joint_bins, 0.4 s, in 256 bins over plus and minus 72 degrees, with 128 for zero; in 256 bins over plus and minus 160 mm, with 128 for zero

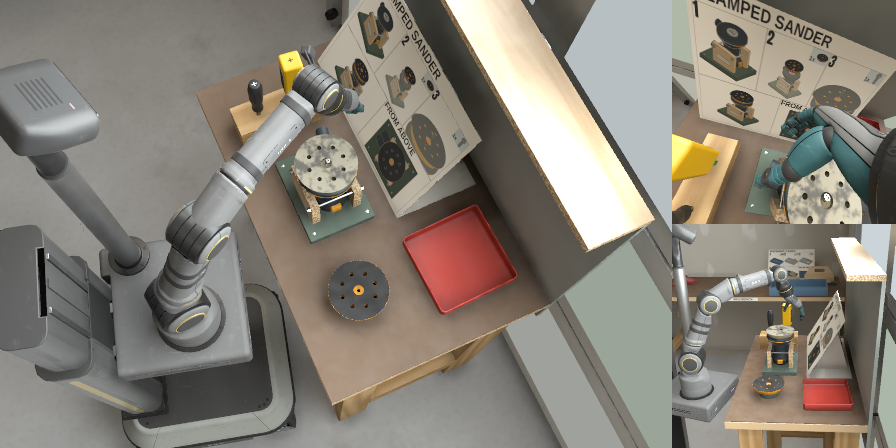R joints -23 14 19 67 -5 77 53, 411 311 217, -34 34 -88, 93 -5 -37, 69, tips 13 -1 105, 18 79 106, 3 81 105. Torso joints 407. Base. Camera 290 -395 1586, 6 32 -95, 99 -16 1

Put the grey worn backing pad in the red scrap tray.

127 121 122 134 111 137 141 178 128 131 128 128 123 129 128 123 128 128 128 128 128
